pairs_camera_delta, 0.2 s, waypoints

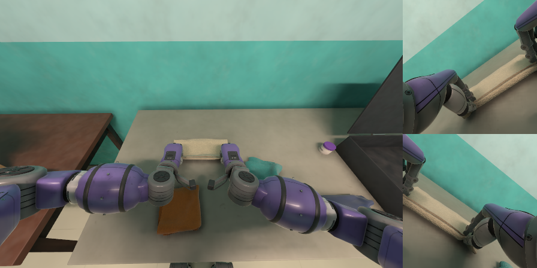R 94 94 570, 0 28 96, 0 -96 28, 0, tips 14 37 125, 23 52 126, 3 51 126, -13 47 122. L -91 94 569, 0 28 96, 0 96 -28, 1, tips 15 -36 125, 22 -53 126, 4 -51 126, -13 -48 122. Base. Head 0 49. Camera 520, 0 -66 -75

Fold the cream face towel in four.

R: position x=+0 y=+7 z=+0 rotation rx=+0.0 ry=+0.0 rz=-0.1 thumb thumb_x=+4 thumb_y=+31 thumb_z=-14 index index_x=-4 index_y=-20 index_z=-10 middle middle_x=+2 middle_y=-10 middle_z=-6 ring ring_x=+0 ring_y=+0 ring_z=+0 | L: position x=-1 y=+7 z=+2 rotation rx=+0.0 ry=-0.1 rz=+0.0 grip=-1 thumb thumb_x=+4 thumb_y=-31 thumb_z=-14 index index_x=-3 index_y=+22 index_z=-10 middle middle_x=+1 middle_y=+8 middle_z=-5 ring ring_x=+0 ring_y=+0 ring_z=+0 | base forward=+0 left=+0 turn_left=+0.0
